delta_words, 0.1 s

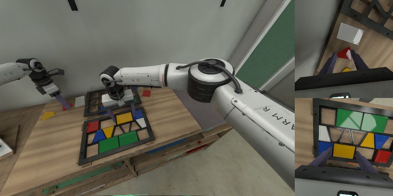R -129 460 304, 0 100 0, -95 0 -31, 96. L -514 469 400, -1 100 0, 79 0 -62, 60. Base. Head 0 46. Camera 501, 0 72 70, 100 0 0

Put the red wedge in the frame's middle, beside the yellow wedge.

R right 0 L right 0 tipaway 0 close 20 B500500500
